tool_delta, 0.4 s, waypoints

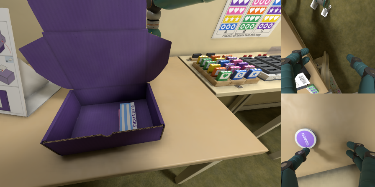R 54 238 565, -1 100 -1, -99 -1 12, 90, tips 0 -54 146, 12 52 147, -12 53 147. L -390 111 -139, 1 100 -3, -30 -2 -95, 90, tips 0 54 146, 12 -53 146, -12 -54 146. Base. Head -42 42. Camera 1037, 0 67 74, 100 0 0

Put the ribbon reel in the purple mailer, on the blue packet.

R525440499500500500501t500500500i500500500m500500500 L500500500500500500501t500500500i500500500m500500500 B500500500 E501500
